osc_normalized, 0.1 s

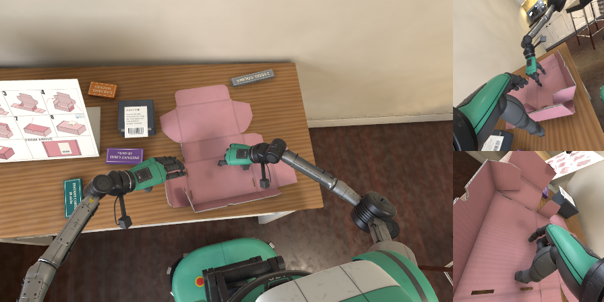R 471 -35 16, 2 0 -100, 35 94 1, 53, tips 15 -1 124, 15 89 126, 6 45 64, -11 43 57, -22 42 52. L 430 204 162, 8 -30 -95, -22 92 -31, 96, tips 15 12 123, 21 -106 124, 4 -106 125, -13 -106 122, -28 -103 103. Base. Camera 203 191 1105, 28 -19 -94, -23 -97 13

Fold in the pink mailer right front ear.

[0.000, 0.000, 0.000, 0.000, 0.000, 0.000, 0.22, 0.000, 0.000, 0.000, 0.000, 0.000, 0.000, 0.000, 0.000, 0.000, 0.000, 0.000, 0.000, 0.000, 0.000, 0.000, 0.000, 0.000, 0.000, 0.000, 0.000, 0.000, -1.00, 0.000, 0.000, 0.000, 0.000, 0.000, 0.000, 0.000, 0.000, 0.000, 0.000, 0.000, 0.000, 0.000, 0.000, 0.000, 0.000, 0.000, 0.000]
